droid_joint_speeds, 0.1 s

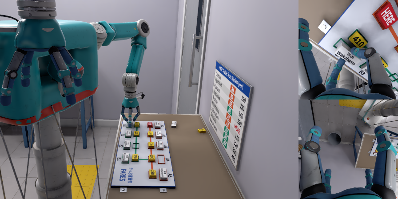R joints 93 86 -62 113 -64 104 156, 366 -329 1281, 0 -1 -100, 23 97 -1, 126, tips 0 -73 123, 72 0 123, 0 72 123, -72 0 123. L joints 50 92 -115 137 -149 45 106, 158 414 868, 1 0 -100, 90 43 1, 21, tips 0 16 123, 90 0 113, 0 -18 123, -90 0 113. Torso joints 569. Base. Camera 717 -666 1435, -36 86 -35, 92 40 3

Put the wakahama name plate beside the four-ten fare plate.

[0.00, 0.00, 0.00, 0.01, 0.00, 0.00, 0.00, 0.00, 0.000, 0.000, 0.000, 0.000, 0.000, 0.000, 0.000, 0.000, 0.000, 0.000, 0.000, 0.000, -0.05, 0.02, -0.01, 0.01, -0.08, -0.02, 0.00, 0.95, 0.000, 0.000, 0.000, 0.000, 0.000, 0.000, 0.000, 0.000, 0.000, 0.000, 0.000, 0.000, 0.000, 0.000, 0.000, 0.00]
